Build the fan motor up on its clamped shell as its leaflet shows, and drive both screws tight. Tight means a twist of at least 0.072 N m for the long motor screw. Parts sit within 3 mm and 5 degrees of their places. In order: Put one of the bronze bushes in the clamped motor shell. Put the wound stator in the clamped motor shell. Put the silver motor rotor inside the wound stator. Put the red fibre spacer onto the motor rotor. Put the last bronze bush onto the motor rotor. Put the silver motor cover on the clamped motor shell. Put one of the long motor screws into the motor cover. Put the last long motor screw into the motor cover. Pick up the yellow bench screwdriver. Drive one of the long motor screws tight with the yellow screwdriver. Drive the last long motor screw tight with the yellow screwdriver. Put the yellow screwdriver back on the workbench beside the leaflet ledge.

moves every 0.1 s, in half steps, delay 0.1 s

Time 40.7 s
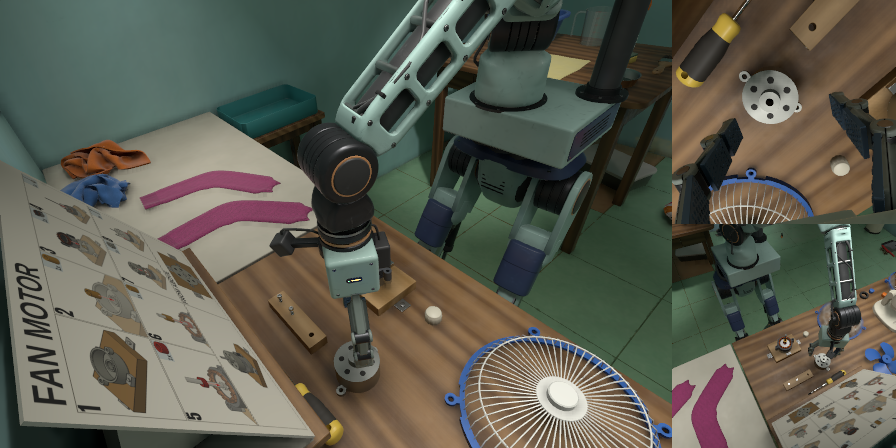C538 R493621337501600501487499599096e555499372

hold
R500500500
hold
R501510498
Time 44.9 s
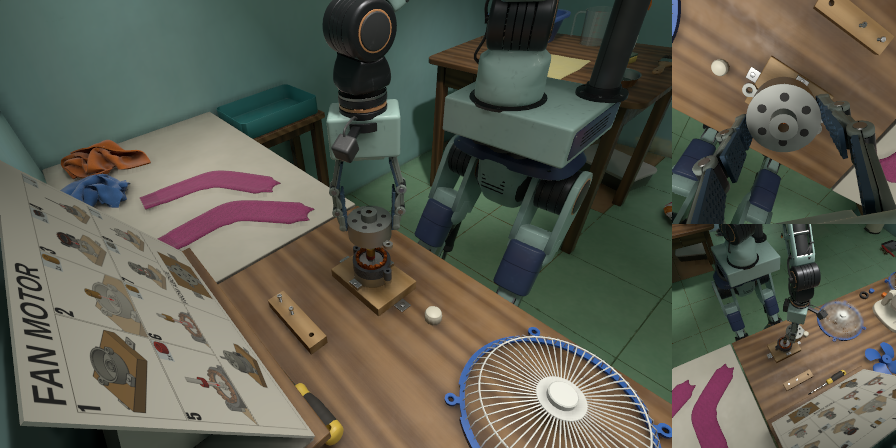C538 R501596374500600500400500508071e556466408

R502516545
R501528542
R500538528e485510489
R499540513e486514480
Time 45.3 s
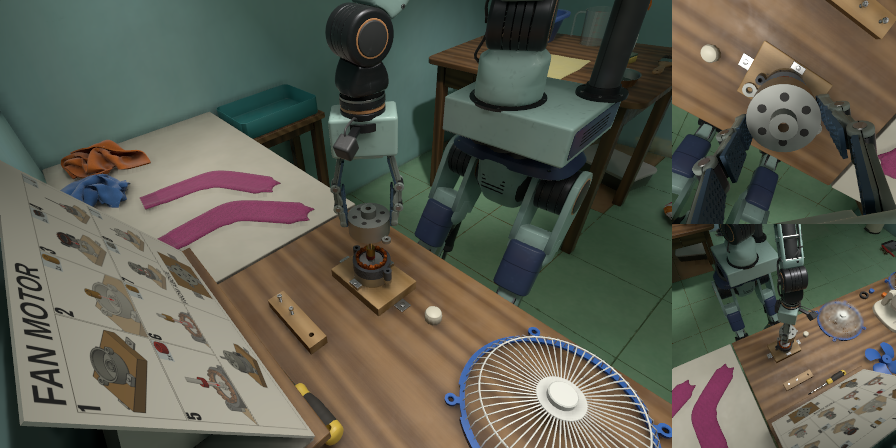C538 R501601381500600500400500508071e555466410

R500532504
R500526500
R500522500
R502522501
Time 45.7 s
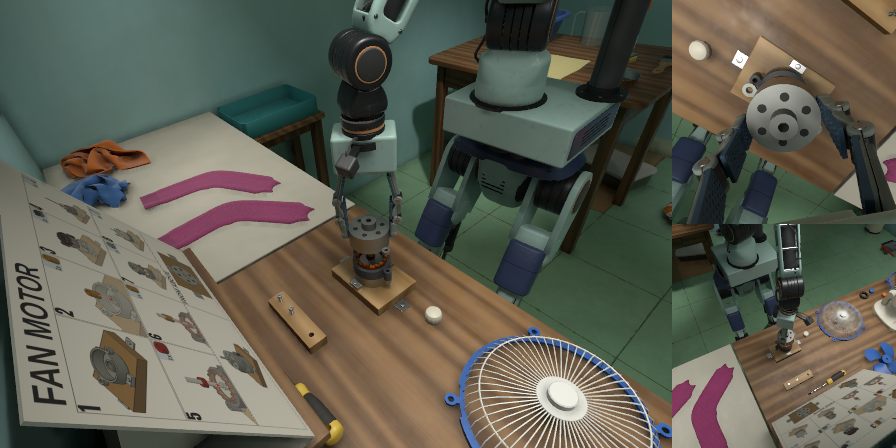C538 R501608382500600500400500508071e552469406

R502522501
R500524500
R500528500
R500526500
